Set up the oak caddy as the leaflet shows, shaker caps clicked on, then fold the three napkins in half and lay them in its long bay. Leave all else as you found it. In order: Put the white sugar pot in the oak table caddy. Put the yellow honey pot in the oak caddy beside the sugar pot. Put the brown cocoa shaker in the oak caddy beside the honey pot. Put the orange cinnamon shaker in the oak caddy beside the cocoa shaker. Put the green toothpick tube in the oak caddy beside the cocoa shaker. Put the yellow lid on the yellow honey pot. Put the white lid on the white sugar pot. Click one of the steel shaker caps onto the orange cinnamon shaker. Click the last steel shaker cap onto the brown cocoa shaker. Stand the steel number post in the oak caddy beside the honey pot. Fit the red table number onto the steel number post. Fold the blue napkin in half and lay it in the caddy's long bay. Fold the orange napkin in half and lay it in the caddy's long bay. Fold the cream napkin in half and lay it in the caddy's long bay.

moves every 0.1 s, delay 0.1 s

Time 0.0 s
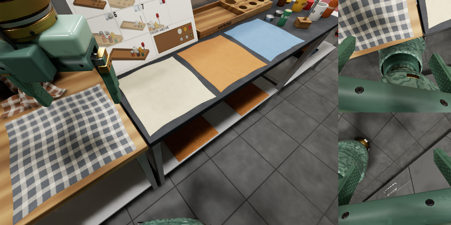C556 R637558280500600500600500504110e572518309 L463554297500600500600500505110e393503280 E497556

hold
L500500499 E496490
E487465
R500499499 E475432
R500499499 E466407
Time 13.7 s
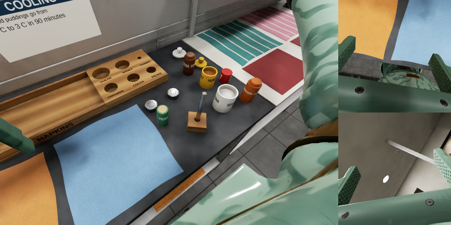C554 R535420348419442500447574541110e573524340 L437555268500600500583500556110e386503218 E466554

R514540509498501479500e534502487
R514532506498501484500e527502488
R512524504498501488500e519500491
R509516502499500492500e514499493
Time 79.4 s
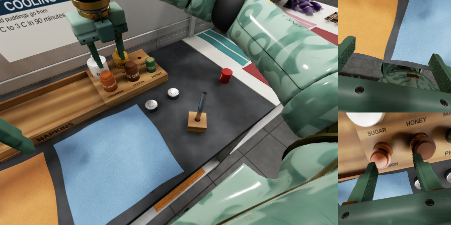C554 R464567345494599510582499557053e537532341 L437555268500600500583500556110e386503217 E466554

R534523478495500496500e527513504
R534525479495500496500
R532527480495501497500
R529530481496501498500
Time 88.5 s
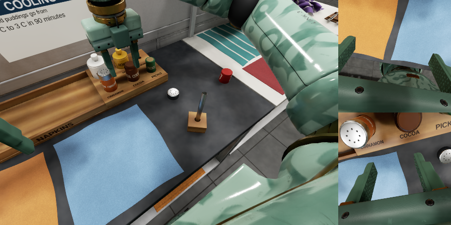C554 R475568338499600502584500553056e543531342 L437555268500600500583500556110e386503217 E466554

R545520504499516499500
R544522505499516499500
R541524504500514499500e541516496
R537527504500511499500
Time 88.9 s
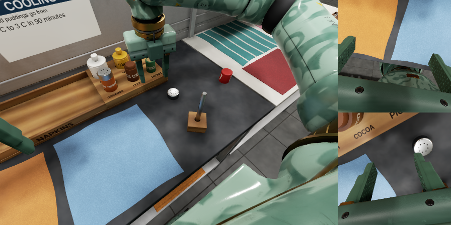C554 R494577339500600500594500533056e563534343 L437555268500600500583500556110e386503217 E466554

R530533504500507499500
R521537503
R511532501
R504522500
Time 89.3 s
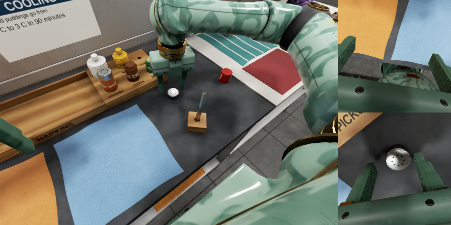C554 R505593341501600500597499525056e577544339 L437555268500600500583500556110e386503217 E466554

R501511500
hold
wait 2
R500499499500500500460
R500499499500500501460
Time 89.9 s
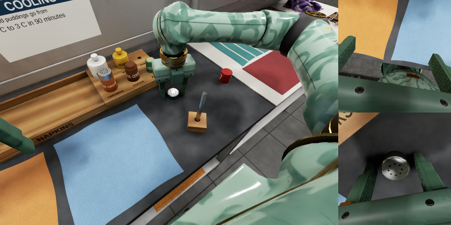C554 R506596341501600501597499525056e577546339 L437555268500600500583500556110e386503217 E466554

R501500500500500501460
R501500500500500500500
hold
R500499499500500500460
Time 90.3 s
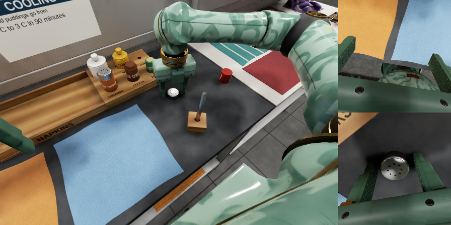C554 R506596341500600500597500525041e578546339 L437555268500600500583500556110e386503217 E466554

hold
hold
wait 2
R500489500
R498477501
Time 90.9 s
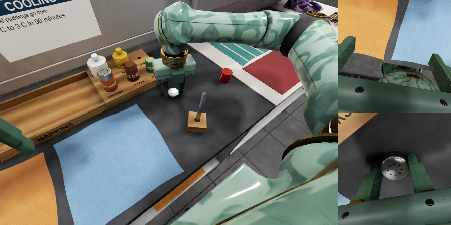C554 R506595341500600500597500525038e577545339 L437555268500600500583500556110e386503217 E466554

R491467503
R485463505
R481460506
R479462506500499500500
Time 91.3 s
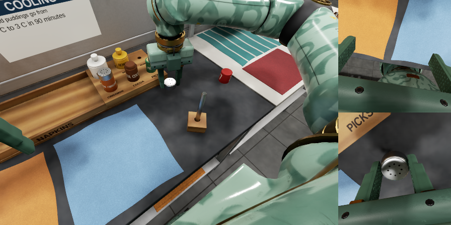C554 R501581343500600500597500525038e571536341 L437555268500600500583500556110e386503217 E466554

R478470506500495500500
R477481506500491500500
R476489506500487500500e474501503
R476493505500485501500
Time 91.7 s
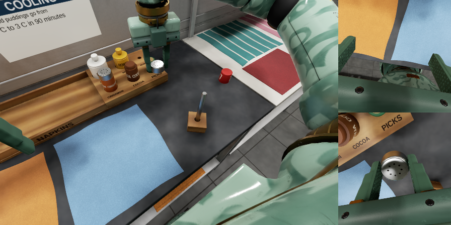C554 R492570346501600500594499534038e560531343 L437555268500600500583500556110e386503218 E466554

R476495506501484501500
R476495507501485501500
R472498510500489500500
R470501514500494500500
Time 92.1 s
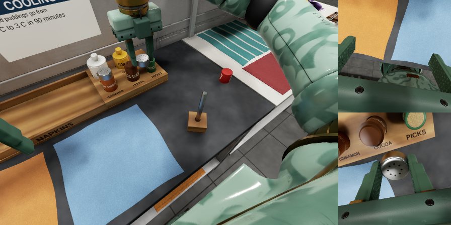C554 R483568348500600500585500552038e552532343 L437554268500600500583500556110e386503217 E466554

R477506513
R487508508
R495506503501500501500
hold
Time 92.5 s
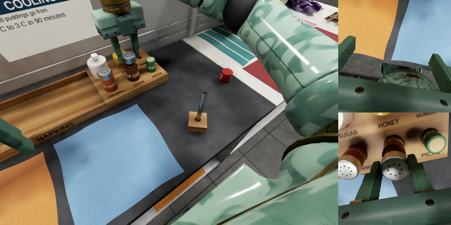C554 R473570354501600500582499557038e541534342 L437555268500600500583500556110e386503217 E466554

hold
hold
R501503500
R502506499
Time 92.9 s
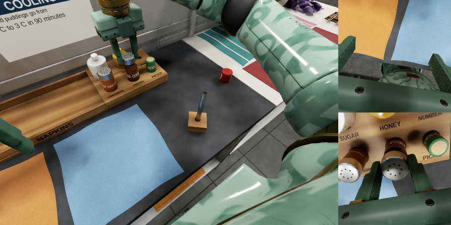C554 R472571354500600501582499557038e541534342 L437555268500600500583500556110e386503217 E466554

R502508499
R501508499
R500508500
R500506500
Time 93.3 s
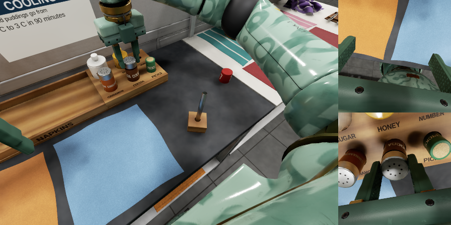C554 R473574353500600501582499557038e542537342 L437555268500600500583500556110e386503217 E466554

R500504500
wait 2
R500505500
R501507500
R501508500
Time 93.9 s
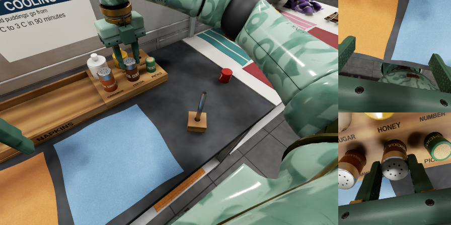C554 R473575354500600501582499557038e542537342 L437555268500600500583500556110e386503218 E466554

R501510500
R500511500
R500512500
R500513500e500512499
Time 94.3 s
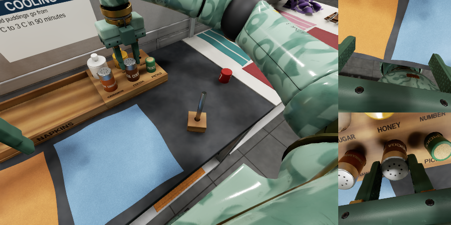C554 R472575354500600501582499557038e541538343 L437555268500600500583500556110e386503218 E466554

R500515500
hold
hold
hold
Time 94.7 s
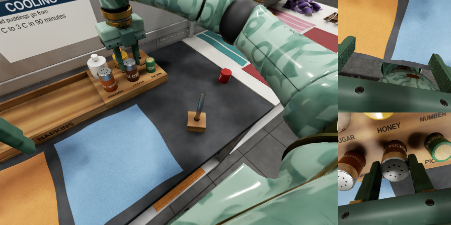C554 R472576354500600502582499557038e541539343 L437555269500600500583500556110e385503218 E466554

hold
R500509500
R500506500
R500503500
R500500500
R500497500
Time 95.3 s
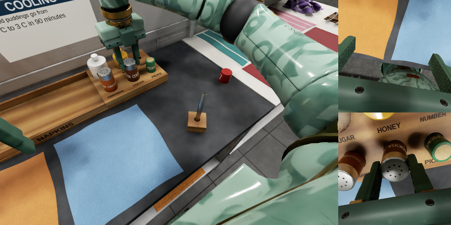C554 R473576354500600501582499557038e541539342 L437555268500600500583500556110e386503218 E466554

R500494500
R501494499
hold
hold
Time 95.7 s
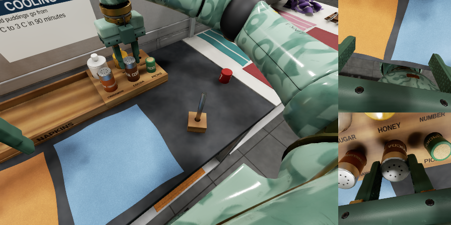C554 R473574354500600501582499557038e541538342 L437555268500600500583500556110e386503217 E466554

hold
R500501500
R500503500
R500504499
R501503499
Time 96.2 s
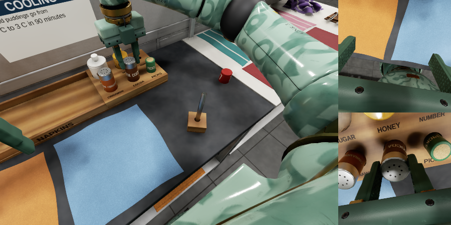C554 R473575354500600501582499557038e542538342 L437555268500600500583500556110e386503217 E466554

hold
hold
R500500500
hold
R500500500500500500514
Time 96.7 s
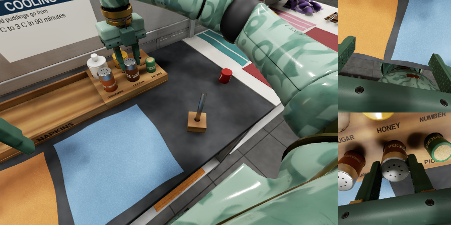C554 R473576354500600501582499557038e542539342 L437555268500600500583500556110e386503218 E466554

hold
hold
hold
hold
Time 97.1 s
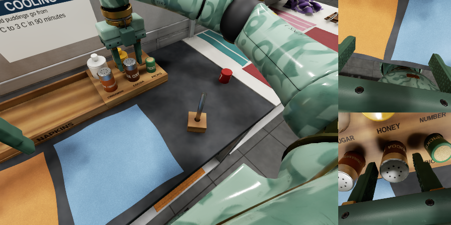C554 R473576354500600500582499557052e542539342 L437555268500600500583500556110e386503217 E466554

hold
hold
hold
hold
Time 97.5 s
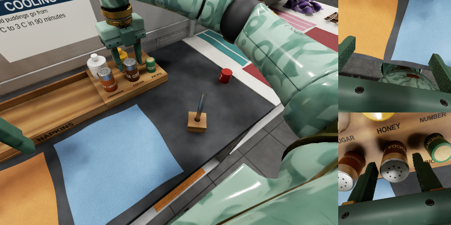C554 R473576354500600500582499557052e542539342 L437555268500600500583500556110e386503217 E466554

hold
R501497499
R501489499
R503481499500500500497
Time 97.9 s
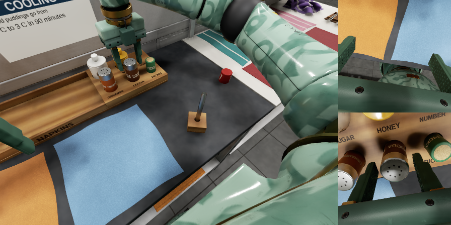C554 R473574354500600500582499557052e542537342 L437555268500600500583500556110e386503217 E466554

R512479495
R523481491
R531484488
R533487487500500500497
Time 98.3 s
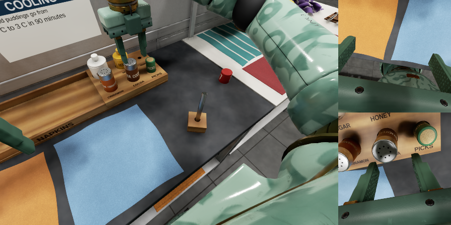C554 R479567351500600501582500557049e547533343 L437555268500600500583500556110e386503217 E466554

R527491488e526495500
R519494492e516498500
R510498496499500499500
hold
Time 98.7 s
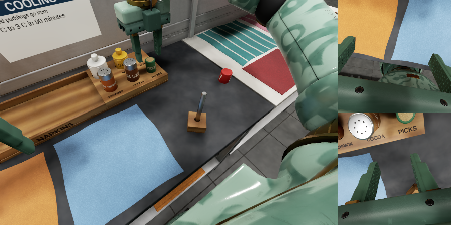C554 R489564347500600501582500557046e558530343 L437555268500600500583500556110e386503217 E466554

hold
R500499499
B500501500
B500508500
B500522500
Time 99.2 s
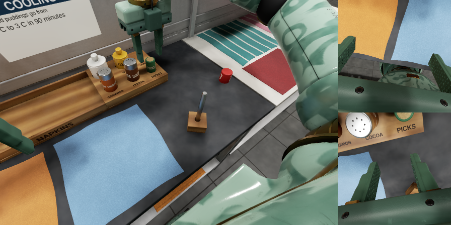C554 R490564347500600500582499557046e558529343 L437555268500600500583500556110e386503217 E466554

B499537500
B499547500
B499551501
B499548501
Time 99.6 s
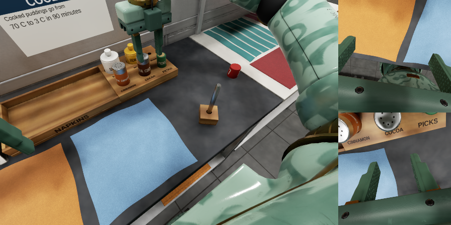C554 R490564347500600500582499557046e556529341 L437555268500600500583500556110e384503216 E466554

B499540500
B500527500
B500512500
hold
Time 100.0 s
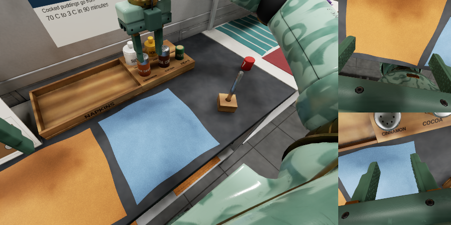C554 R490563347501600501582499557046e559529343 L437555268500600500583500556110e387503218 E466554

hold
hold
hold
hold
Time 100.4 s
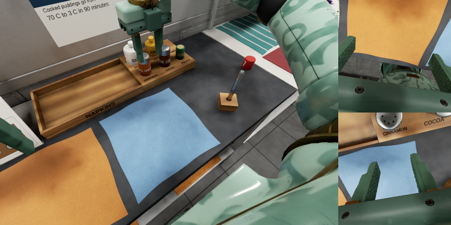C554 R489564347500600500582499557046e558529343 L437555268500600500583500556110e386503217 E466554

hold
R511498496500500500497
R523497493501500500495
R535496490501500501500
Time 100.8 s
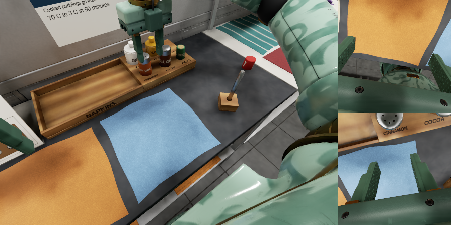C554 R491564346501600500582499557043e560529342 L437555268500600500583500556110e386503217 E466554

R541495488501500501497
R543495487501500501500
R544495487
R545495487501500500500
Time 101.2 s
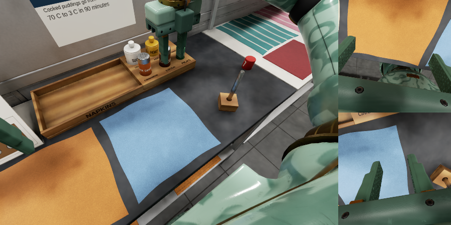C554 R509562341498600503582500557038e581528338 L437555268500600500583500556110e386503217 E466554

R545495487501500500495
R545495487500500501500
R545495487500500501500
R545498487
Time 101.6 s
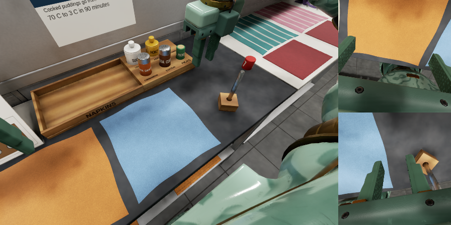C554 R526560336497600504582500557033e596529331 L437555268500600500583500556110e386503217 E466554

R543502488
R538509490500501499500
R530517493
R516529496
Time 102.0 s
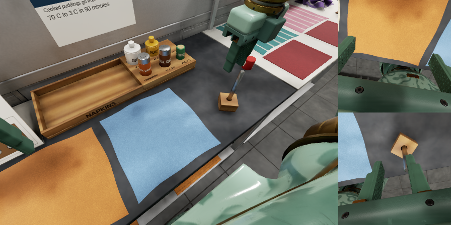C554 R543561331497600505582500557033e612532317 L437555268500600500583500556110e386503217 E466554

R505537499
R500533501
R500522500
R500510500
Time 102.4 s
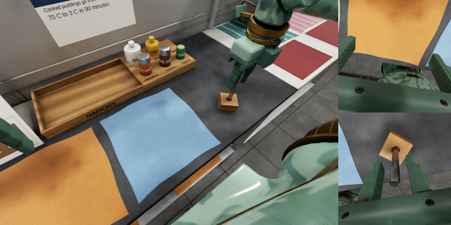C554 R548575330498600504582500557033e617535311 L437555268500600500583500556110e386503217 E466554

R500503500
hold
hold
R500499499500500500466
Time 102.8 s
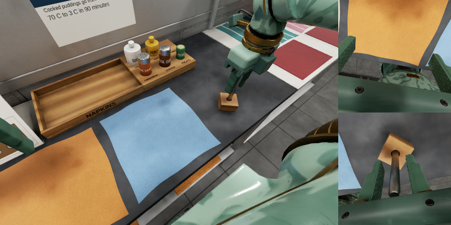C554 R547578330497600504582500557033e618535310 L437555268500600500583500556110e386503217 E466554

hold
hold
hold
R501499500
hold
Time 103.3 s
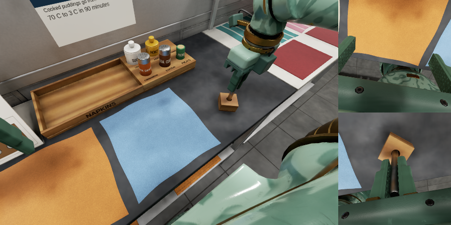C554 R547578330497600504582500557011e618535310 L437555268500600500583500556110e386503217 E466554

hold
hold
R500488500
R500477501
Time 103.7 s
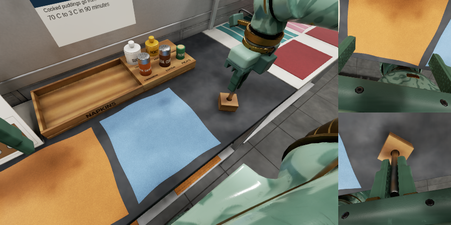C554 R548576330497600504582500557011e618535310 L437555268500600500583500556110e386503217 E466554

R499472508
R498473517
R496480530
R495488540
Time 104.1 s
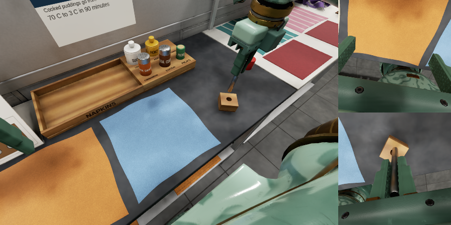C554 R547565338497600504583500557011e614534316 L437555268500600500583500556110e386503217 E466554

R495493544
R494494545
R490494544
R485495543
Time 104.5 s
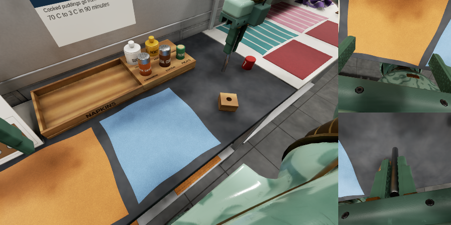C554 R545563354498600503582500557011e608533322 L437555268500600500583500556110e386503217 E466554

R481497541
R479498541
R479498541
R479498541
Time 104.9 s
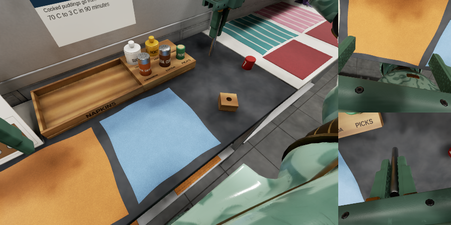C554 R536561374498600503583500556011e592532333 L437555268500600500583500556110e386503217 E466554

R479498540
R477498539
R471500533
R464501526
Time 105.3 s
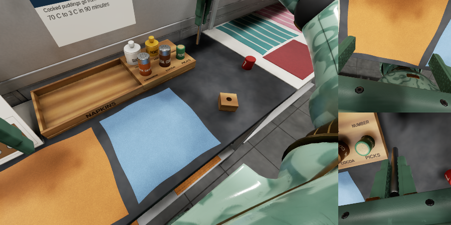C554 R526560391498600503583500556011e574531340 L437555268500600500583500556110e386503217 E466554

R460502522
R459503519
R459507512
R461510506
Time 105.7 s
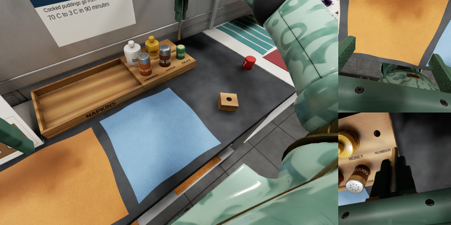C554 R509562399498600503583500556011e552530343 L437555268500600500583500556110e386503217 E466554

R474513502
R487513500
hold
R499502499
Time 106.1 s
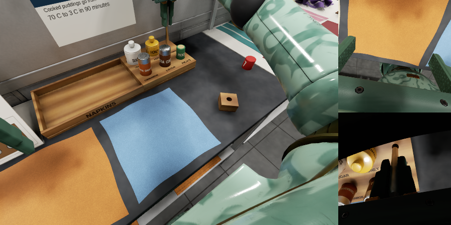C554 R501567399498600504583499556011e545531342 L437555268500600500583500556110e386503217 E466554

hold
hold
R501503500
R502506500
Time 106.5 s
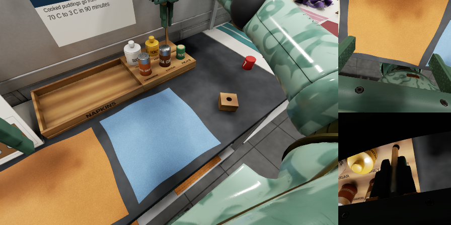C554 R501567399498600504583499556011e546532342 L437555268500600500583500556110e386503217 E466554

R502510499
R501511499
R500507499
R500502500
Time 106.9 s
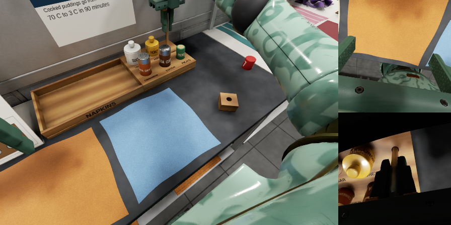C554 R502571399498600504582499557011e547535343 L437555268500600500583500556110e386503217 E466554

hold
hold
R500504499
R500508499
